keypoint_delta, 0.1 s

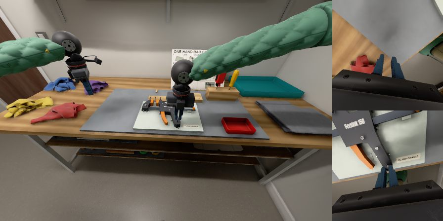R 57 350 387, -2 100 1, 100 2 -6, 8. L -385 280 500, 0 100 0, 45 0 -89, 21. Base. Head 3 38. Camera 436, 0 63 78, 100 0 0

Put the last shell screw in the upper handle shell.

R501503499505500502489501502 L500500500500500500500500500 B500500500
